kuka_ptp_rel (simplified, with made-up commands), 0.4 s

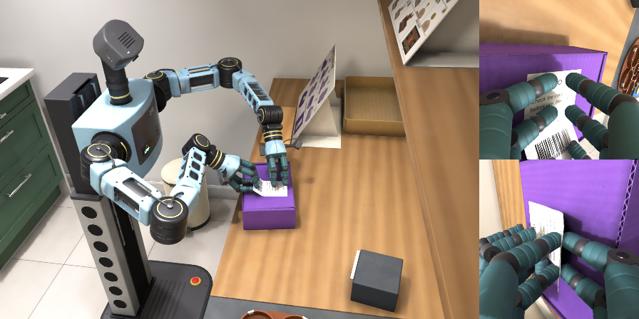R joints 76 35 -88 133 -153 91 86, 462 -35 965, 76 12 -63, -62 -11 -77, 0, tips 18 -4 131, 19 9 130, -19 7 132, -19 -6 130. L joints 92 36 -97 94 -76 42 -21, 539 -12 957, 21 -65 -73, 21 -70 69, 6, tips 18 13 131, 19 -9 129, -19 -9 130, -19 14 131. Torso joints 662. Base. Camera 673 -1121 1838, -19 80 -58, 98 19 -6

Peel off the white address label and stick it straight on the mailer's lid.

R: PTP_REL {A1 1.37, A2 -2.78, A3 6.66, A4 -8.99, A5 18.80, A6 1.42, A7 -7.40}
L: PTP_REL {A1 -0.04, A2 -0.03, A3 0.03, A4 -0.12, A5 0.09, A6 0.04, A7 -0.12}
L: GRIP(22.8)
L: SET_index({index_x 0.0, index_y -2.9, index_z -0.4})
L: SET_middle({middle_x 0.0, middle_y -4.0, middle_z -0.2})
